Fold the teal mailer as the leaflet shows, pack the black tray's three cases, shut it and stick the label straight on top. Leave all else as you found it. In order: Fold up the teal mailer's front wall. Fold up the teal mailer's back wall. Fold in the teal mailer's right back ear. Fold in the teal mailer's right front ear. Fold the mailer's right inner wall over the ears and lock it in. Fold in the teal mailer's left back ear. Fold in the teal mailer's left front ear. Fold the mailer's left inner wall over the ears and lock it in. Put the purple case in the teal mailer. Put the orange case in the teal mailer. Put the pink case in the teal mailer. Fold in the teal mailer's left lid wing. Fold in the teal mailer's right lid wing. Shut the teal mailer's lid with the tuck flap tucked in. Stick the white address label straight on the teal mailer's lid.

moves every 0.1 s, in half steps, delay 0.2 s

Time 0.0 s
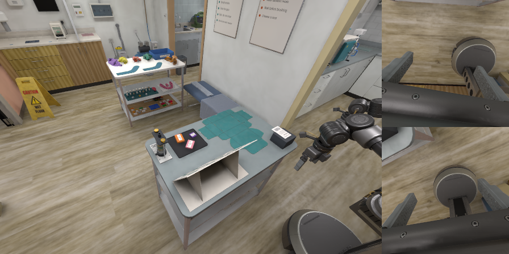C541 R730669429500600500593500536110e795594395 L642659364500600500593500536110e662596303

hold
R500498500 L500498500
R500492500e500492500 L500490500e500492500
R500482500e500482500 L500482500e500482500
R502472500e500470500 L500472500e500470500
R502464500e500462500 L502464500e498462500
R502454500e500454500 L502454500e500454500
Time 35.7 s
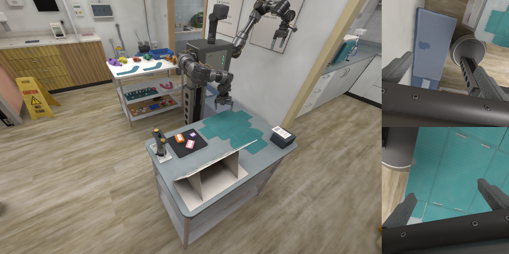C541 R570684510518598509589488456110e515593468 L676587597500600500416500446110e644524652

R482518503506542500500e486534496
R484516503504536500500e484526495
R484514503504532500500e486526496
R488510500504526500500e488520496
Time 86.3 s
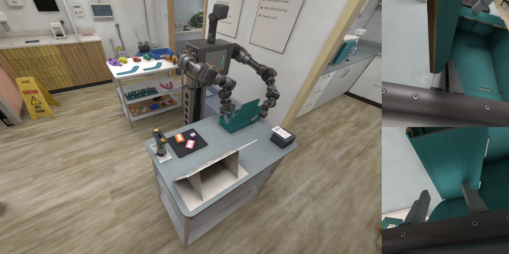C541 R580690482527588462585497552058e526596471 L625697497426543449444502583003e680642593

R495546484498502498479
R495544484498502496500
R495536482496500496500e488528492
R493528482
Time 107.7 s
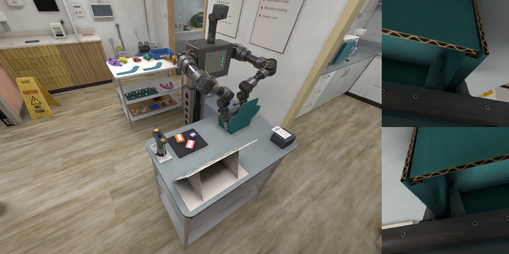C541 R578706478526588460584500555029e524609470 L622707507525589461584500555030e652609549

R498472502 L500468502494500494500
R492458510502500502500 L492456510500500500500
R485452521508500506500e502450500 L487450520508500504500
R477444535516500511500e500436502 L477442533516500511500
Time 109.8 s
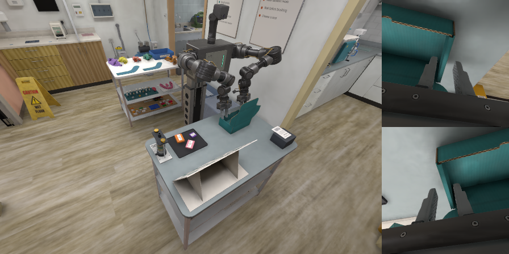C541 R568686489515596476584500555038e518588469 L614686520513597478582501557030e655588553

R447500476506526500500 L518486505505470528500
R451502478506534498500 L520486507505468528500
R455502479508540498500 L520484507505468528500
R455502481508542500500e462496495 L518484507507468526500
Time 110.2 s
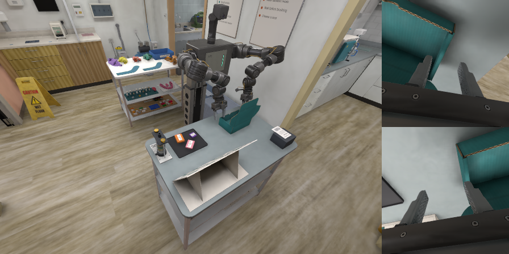C541 R557685484513597477589499545066e506588467 L617684521501598483568512572048e665589561

R457500481508542500500e466496497 L518486505507470526500
R461500483508542500500e462496495 L516486505505472524500
R463500483510542498500e458498497 L518486507505472524500
R461502483510544498500 L518484505505472524500
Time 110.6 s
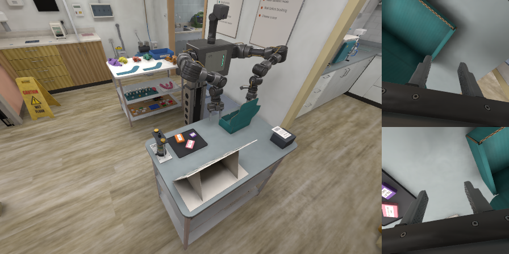C541 R549685481508598480598496519066e498588466 L621681522487598485549519585048e674591570

R457502481508544498500 L520484505505472526500
R455502479508542500500 L520484505505472526500
R453502480508542500500 L520484507505470526500
R453500480510542500500 L520482505507472526500
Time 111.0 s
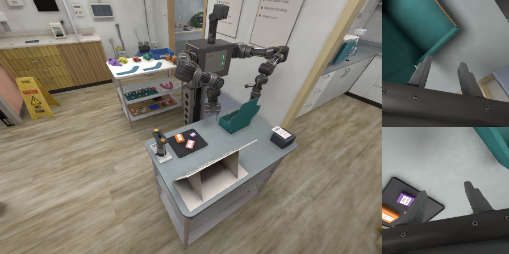C541 R542685478505598483600494494066e492588465 L624678523476596485532523592048e679592577

R453500480510542498500 L518482505505472526500
R455500479510542498500 L518482503505472524500
R455502481508544498500 L518484505505472524500e522510547
R455500483508544500500 L520482503505472524500
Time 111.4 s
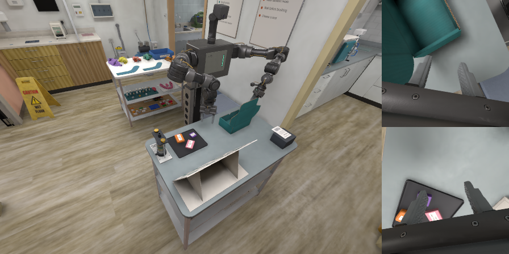C541 R534685474501599489594495466066e481589465 L628675524463591482510523597048e685596587

R457500481508542500500 L522482503505470526500
R457500481508542500500 L522482503507468528500
R457500481508538498500 L522482503507468528500
R457500481508534498500e454500513 L522480503505468528500
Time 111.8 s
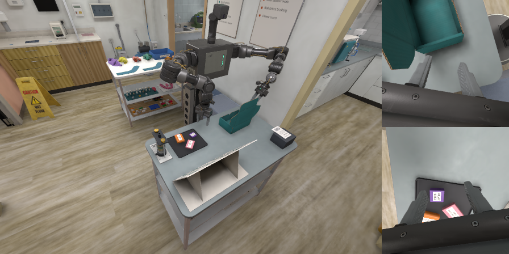C541 R524685470500600495578497438066e469591467 L632671525451584476485519597048e690599599

R459502481506526500500 L520480503505468528500
R463504483504518500500 L520482503505468528500
R465520485 L520482501505470526500
R467540485 L518486501505474522500
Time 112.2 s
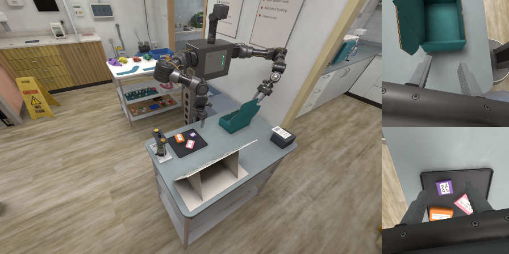C541 R516686466500600499563499423066e461591469 L636667525443575468462510592048e693604609

R471556485 L514488500505480518500
R478558487 L508492500502486512500
R486540492
R494518498
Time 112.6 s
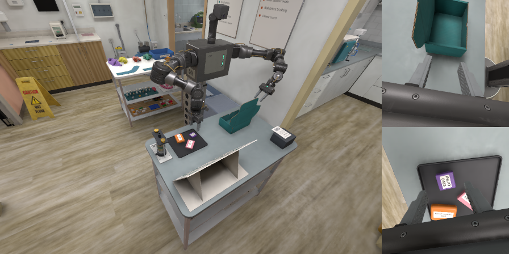C541 R511693463500600500562500421066e457597470 L639665526438568461447501584048e694606615

hold
hold
R500500500
R500512498
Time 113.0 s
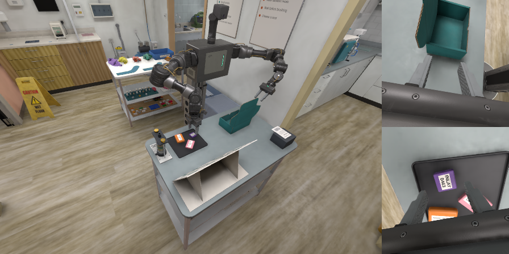C541 R509697463500600500562500421066e457598470 L639664525438567459445500583048e694607616

R502534498
R502548500500498500500
R502550500
R500540500
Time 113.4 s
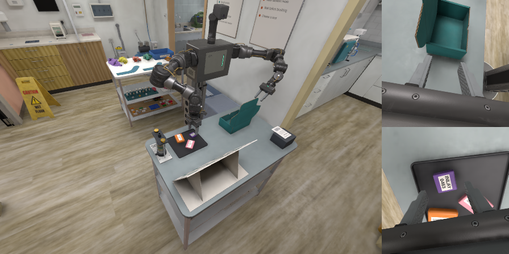C541 R510701462500600500562500422066e458601469 L639665526438567459445500583048e694607616

R500532500
R500520500
R500510500
hold
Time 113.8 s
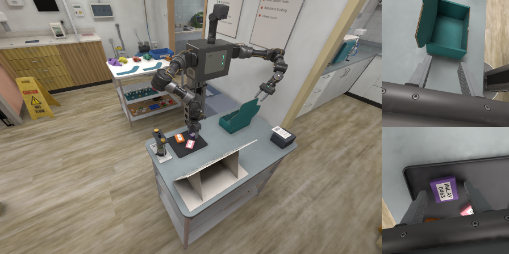C541 R510708462500600500563500422066e460605469 L639665526438567459445500583048e694607616

hold
R500500500500500500494
hold
hold
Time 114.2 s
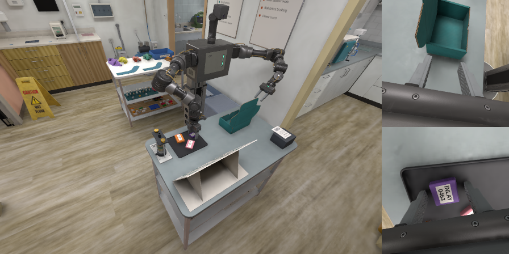C541 R510709462500600500563500422066e460605469 L639665526438567459445500583048e694607616

R500498500500500500494
hold
R500500500500500500494
hold
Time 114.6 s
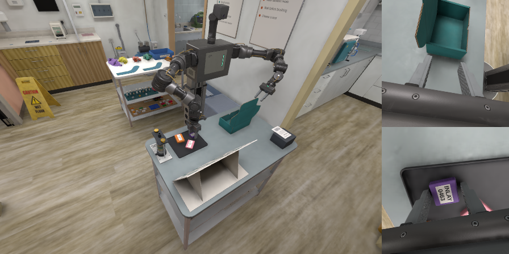C541 R510709462500600500563500422054e460605469 L639665526438567459445500583048e694607616

R500500500500500500494
hold
R500498502498500500494
hold
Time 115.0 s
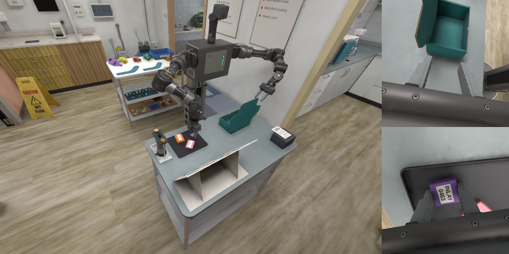C541 R510709462500600500563500422043e460605469 L639665525438567459445500583048e694607616

hold
R500488500
R500468500
R500450500
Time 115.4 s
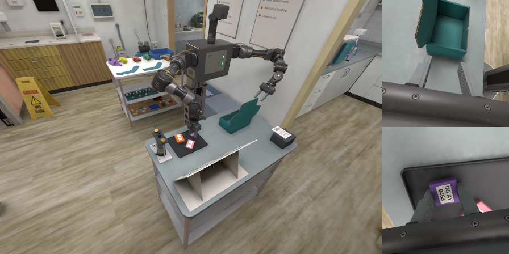C541 R510708462500600499563499422042e459605469 L639665526438567459445500583048e694607616

R500444500
R498456502
R500474500
R500492500
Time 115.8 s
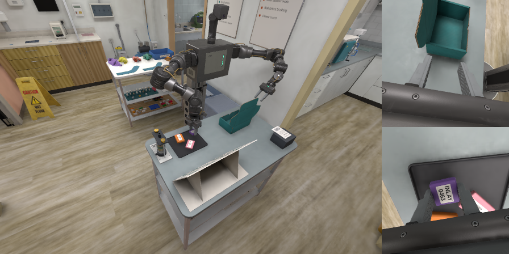C541 R510699462500600499563499422042e457600470 L639665526438567459445500583048e694607616

hold
hold
R510464506
R520430509
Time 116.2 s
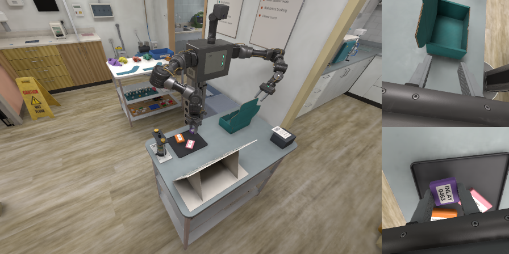C541 R510698462500600499563499422042e457600470 L639665525438567459445500583048e694607616

R537422515
R547448520
R565476528502502502500e563476482
R581490531e581484477
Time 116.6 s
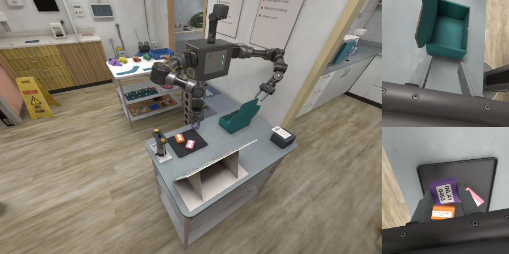C541 R515686465500600499563499422042e460594469 L639664526438567459445500583048e694607616

R595498539502504500500e599490479
R606500547e611494482
R610500548500504498500
R612498548500504498500
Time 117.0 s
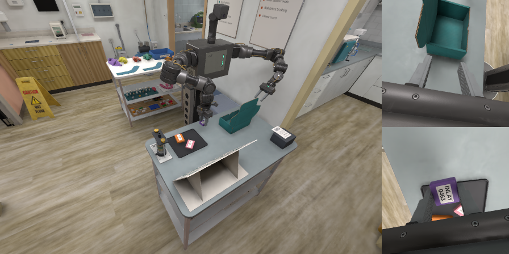C541 R530685471500600500561500421042e472591466 L639665525438567459445500583048e694606616

R610500546
R610500546500504500500
R610500546500504500500
R610498546500504500500e617496522
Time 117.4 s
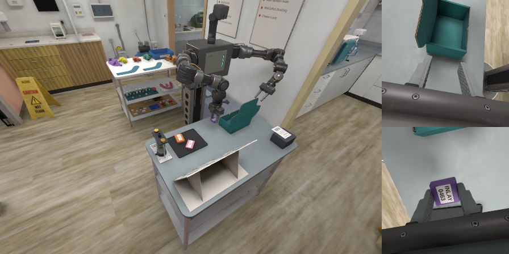C541 R553685481500600500559500419042e501591465 L639665525438567459445500583048e694607616

R610498546500504500500
R610498546
R606500547500504498500
R597500541e593492543
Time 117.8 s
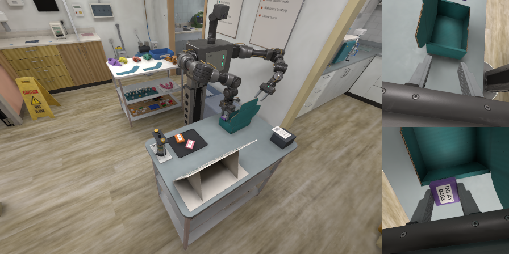C541 R572685489499600500557500418042e517591469 L640665526438567459445500583048e694607616

R583508535e586488545
R569518530e573498542
R547542520e549524526
R526564511
